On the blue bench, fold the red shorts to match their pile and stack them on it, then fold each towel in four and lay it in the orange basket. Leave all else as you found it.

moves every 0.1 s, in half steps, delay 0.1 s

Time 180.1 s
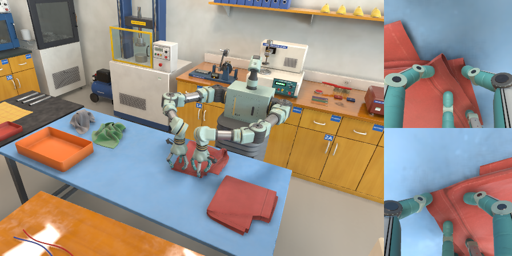C530 R496731548500600499595500530056t500464647i531518647m469518646e479664616 L526731537500600500480500402048t500533647i528484647m472484646e596671545

hold
Ri500501500
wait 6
Rm499501501 Lm498499502
hold
hold
L504504501504500501500
R503502501t500504500i496498500m503498501 L504504501510500499500t500496500i497502500m503502500
Rt500505500i496497500m504498500 Lt500495500i496503500m505503500
Rt500505500i496497500m504497500 L503504501t500495500i496503500
Rt500505500i496497500m505497500 Lt500495500i496502500m506503500
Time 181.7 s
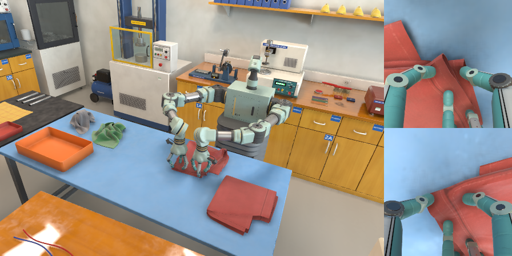C530 R496731548500600499595500530051t500468647i529517647m470517647e479664616 L526731537500600505481504402043t500529647i526485647m473485647e596671545

Rt500505500i495497500 Lt500495500i495502500m506503499
Rt500505500m505497500 Lt500495500i495502500m502500499
Rt500505500i495497500m501499500 Lt500495500i495502500
Rt500505500i495497500 L504504499t500495500i495503500
Rt500505500i494497500 Lt500495500i495503500m501500500
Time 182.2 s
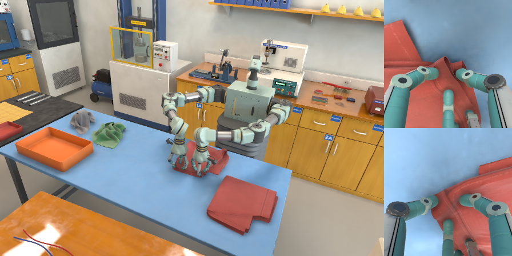C530 R497731548501600499595500530043t500474647i525514647m471517647e479664616 L526731537500600505481505402035t500522647i521487647m474486647e595672546

Rt500506499i494497499 Lt500494500i495503500m501500500
Rt500506500i494496499 Lt500494500i495504500
Rt500505500i494496499 L503504501500500500500t500494500i495504500
Rt500505500i494496499 Lt500493499i494504499
Rt500506499i495497499 Lt500493499i494504499
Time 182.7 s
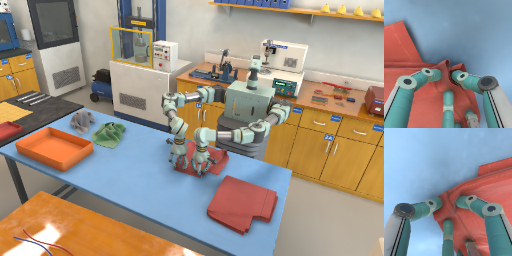C530 R496731548500600499595500530034t500481647i519512647m471517647e479664616 L526731537500600505481505402027t500515648i516490648m474486647e595672546

Rt500506499i495497499 Lt500493499i499501499
Rt500506500i495497500 Lt500494500
Rt500505500 Lt500494500
Rt500505499i494496499 Lt500493499i500501500m501500500
Rt500506499i498498498 Lt500493499
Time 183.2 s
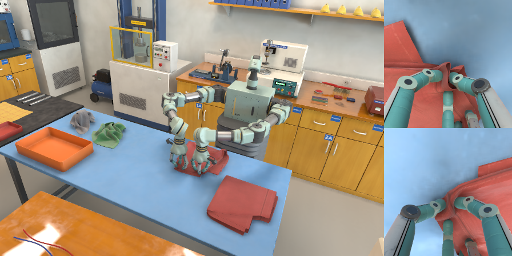C530 R496731548500600499595500530028t500488647i516510648m471517647e479664616 L526731537500600505481505402021t500508648i515490647m474485647e595672546

Rt500506500i498498499 Lt500492496i493505497m508505498
Rt500505500 Lt500480487i477514485m525514488
Rt500506499 Lt500470477i465521471m537522475
Rt500507499 Lt500469475i464523467m538522472
Rt500507499m501497499 Lm531517476
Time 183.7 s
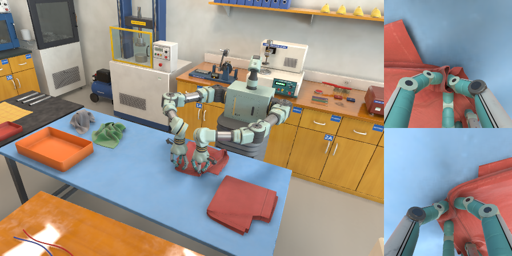C530 R497731548501600499595500530025t500494647i516510648m469520648e479664616 L525731537500600505480505402006t500502645i511490645m485492642e595672546

Rt500513492i483489490m518487493 Lm528516478
Rt500524482i468480476m534478482
Rt500531474i460475463m542475472
Rt500528476i462474465m532481477
Rm526483481
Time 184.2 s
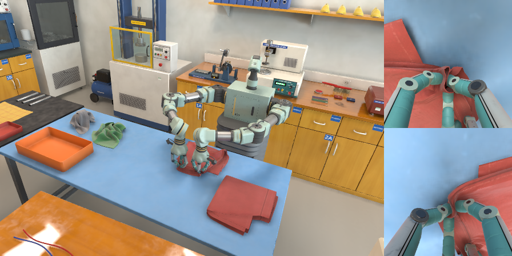C530 R497731548501600500595500531008t500501644i512513646m486510641e479664616 L525731537500600505480505402006t500502645i511490645m486492642e595672546

Rt500527478
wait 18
R501494502499500498500 L506496498499498503500
R504488501498502494500 L506490498498498507500
R506478500495502491500 L504482501497498511500
R508472499494502489500 L504474501498498513500
R509464501495500491500 L504466501497500511500
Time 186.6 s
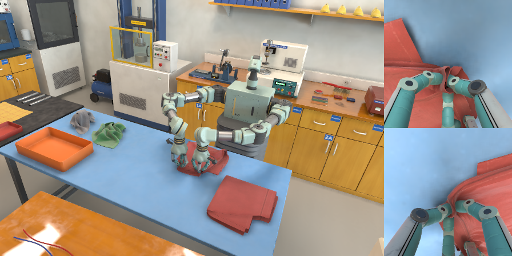C530 R498730548504600498595497530007t500501644i512513646m486509641e478664617 L525730537497600505481504402006t500501645i511489645m486492642e597672544

R507458502 L505460503m528516478
R508454504 L503454503
R506450504 L504450505
R504446505 L504448505
R504444505 L504444505
